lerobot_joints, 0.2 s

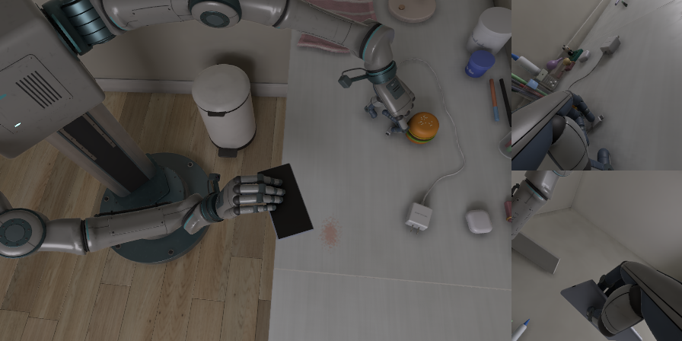R joints 63 -4 79 59 -112 70 -38, 568 283 125, 62 78 -1, 1 0 100, 3, tips 15 40 121, 24 57 120, 3 59 125, -13 60 120, -27 59 108. L joints 113 36 -33 51 -130 50 88, 573 628 5, -1 0 -100, -100 -7 1, 25, tips 16 -17 108, 16 -78 109, 6 -36 87, -9 -31 78, -19 -33 71. Torso joints 679. Camera 768 135 766, -37 20 -91, 63 78 -8
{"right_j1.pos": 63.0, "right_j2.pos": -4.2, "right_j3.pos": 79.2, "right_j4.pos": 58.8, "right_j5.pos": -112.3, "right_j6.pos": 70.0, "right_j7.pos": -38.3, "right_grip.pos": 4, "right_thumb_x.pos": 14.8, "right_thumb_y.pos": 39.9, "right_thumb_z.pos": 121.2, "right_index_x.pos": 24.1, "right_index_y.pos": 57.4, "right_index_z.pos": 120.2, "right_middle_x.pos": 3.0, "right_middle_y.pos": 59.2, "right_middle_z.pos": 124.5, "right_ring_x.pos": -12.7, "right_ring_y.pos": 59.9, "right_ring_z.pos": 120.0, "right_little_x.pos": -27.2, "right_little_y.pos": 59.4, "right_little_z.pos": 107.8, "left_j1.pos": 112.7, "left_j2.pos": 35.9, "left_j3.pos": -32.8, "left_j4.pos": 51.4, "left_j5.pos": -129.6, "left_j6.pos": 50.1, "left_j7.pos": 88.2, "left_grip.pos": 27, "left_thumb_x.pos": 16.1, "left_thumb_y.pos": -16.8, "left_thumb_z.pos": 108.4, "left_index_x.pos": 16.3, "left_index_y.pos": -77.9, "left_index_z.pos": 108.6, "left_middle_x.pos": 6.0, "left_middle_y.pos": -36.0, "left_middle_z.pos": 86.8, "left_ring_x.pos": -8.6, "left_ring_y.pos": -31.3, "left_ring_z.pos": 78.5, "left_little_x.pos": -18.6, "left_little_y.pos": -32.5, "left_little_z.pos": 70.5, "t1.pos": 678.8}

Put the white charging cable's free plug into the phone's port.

{"right_j1.pos": 63.1, "right_j2.pos": -4.2, "right_j3.pos": 79.3, "right_j4.pos": 58.9, "right_j5.pos": -112.3, "right_j6.pos": 70.0, "right_j7.pos": -38.3, "right_grip.pos": 0, "right_thumb_x.pos": 17.7, "right_thumb_y.pos": 69.1, "right_thumb_z.pos": 104.9, "right_index_x.pos": 20.8, "right_index_y.pos": 43.7, "right_index_z.pos": 114.3, "right_middle_x.pos": 3.5, "right_middle_y.pos": 55.3, "right_middle_z.pos": 123.0, "right_ring_x.pos": -12.5, "right_ring_y.pos": 59.1, "right_ring_z.pos": 119.6, "right_little_x.pos": -27.4, "right_little_y.pos": 59.3, "right_little_z.pos": 108.1, "left_j1.pos": 112.2, "left_j2.pos": 36.1, "left_j3.pos": -32.5, "left_j4.pos": 51.2, "left_j5.pos": -129.3, "left_j6.pos": 49.9, "left_j7.pos": 88.0, "left_grip.pos": 15, "left_thumb_x.pos": 17.0, "left_thumb_y.pos": -25.9, "left_thumb_z.pos": 104.1, "left_index_x.pos": 17.2, "left_index_y.pos": -69.9, "left_index_z.pos": 105.3, "left_middle_x.pos": 6.6, "left_middle_y.pos": -36.1, "left_middle_z.pos": 86.9, "left_ring_x.pos": -8.7, "left_ring_y.pos": -31.6, "left_ring_z.pos": 78.0, "left_little_x.pos": -17.6, "left_little_y.pos": -32.2, "left_little_z.pos": 70.2, "t1.pos": 678.9}
